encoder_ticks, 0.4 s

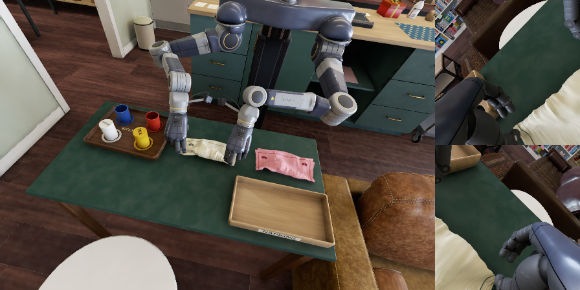R joints 68 74 -84 99 61 -64 23, 529 -292 62, -1 0 -100, 99 15 -1, 24, tips 15 27 124, 24 66 125, 7 66 125, -10 41 66, -22 39 59. L joints 0 77 -82 78 43 -80 67, 533 -101 63, -1 1 -100, -98 19 2, 24, tips 15 -27 124, 24 -66 125, 6 -67 125, -10 -40 66, -21 -39 59. Torso joints 451. Base. Camera 997 -113 670, -64 -6 -77, -19 98 8
2822,2887,1089,3175,2745,1322,2308,24,15,27,124,24,66,125,7,66,125,-10,41,66,-22,39,59,2049,2926,1117,2933,2532,1139,2807,24,15,-27,124,24,-66,125,6,-67,125,-10,-40,66,-21,-39,59,451,0,0,2048

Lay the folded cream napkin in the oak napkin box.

2821,2863,1071,3168,2719,1338,2308,24,15,26,125,24,66,125,7,66,125,-10,40,65,-21,39,59,2051,2904,1106,2922,2517,1164,2798,25,15,-27,124,23,-67,126,6,-66,125,-10,-40,66,-21,-39,59,451,0,0,2048
